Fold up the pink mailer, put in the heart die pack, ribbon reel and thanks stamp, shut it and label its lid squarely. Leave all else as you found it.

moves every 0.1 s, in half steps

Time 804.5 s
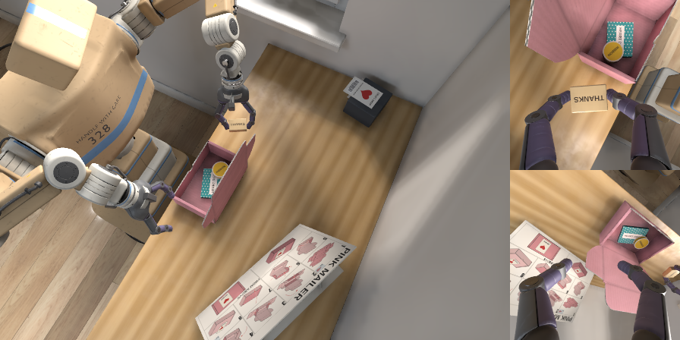C569 R445729311541591500499500600070t500456646i500543646e369667284 L484754387501591460400500497049t500524646i500458646e474683469

hold
L493498495
L472496468504502499500
L447494438510504498500
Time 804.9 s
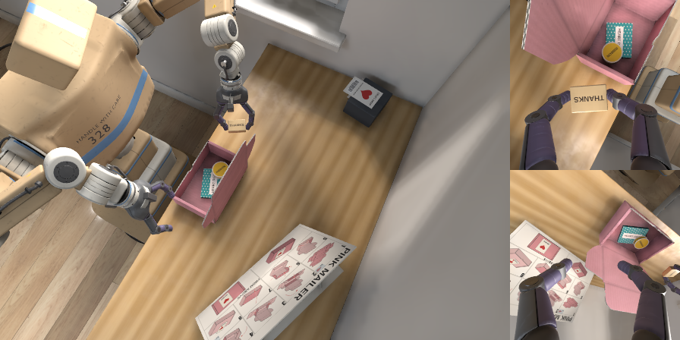C569 R445729311541591500499501600070t500456646i500543646e369667284 L482754384501592460400500498049t500524646i500458646e474682466

L434492422512504498500
L431492419512504498500
L431494421510504498500
L432494423510504496500
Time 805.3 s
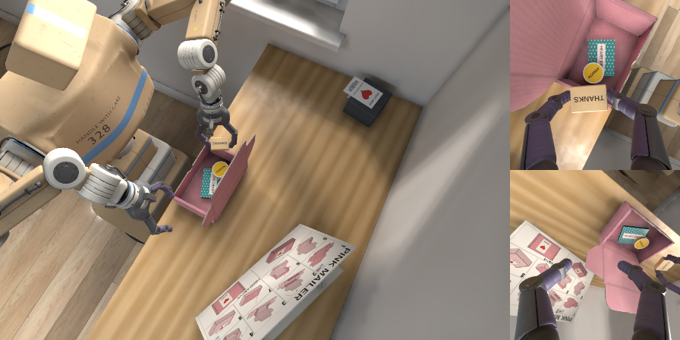C569 R445729311541591500499500600070t500456646i500543646e369667284 L469754368501595469400501501049t500524646i500458646e470677444

L434494422510504496500
L437496422508502499500
L462510425494498501500
L488526429480494503500
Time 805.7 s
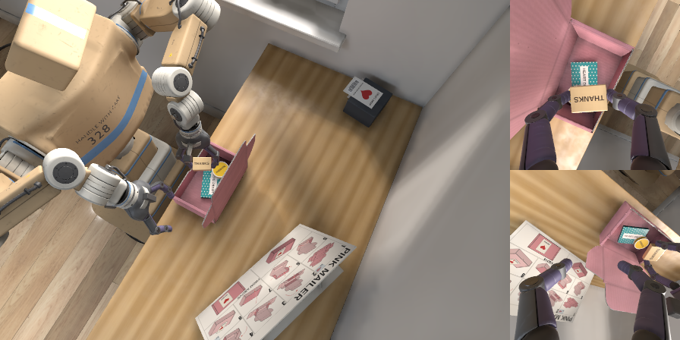C569 R444729311541591500499500600070t500456646i500543646e369666284 L457754351502596473400502502049t500524646i500458646e462676425

L507550448474492505500
L513572467478492504500
L510590488486496500500
L504592499
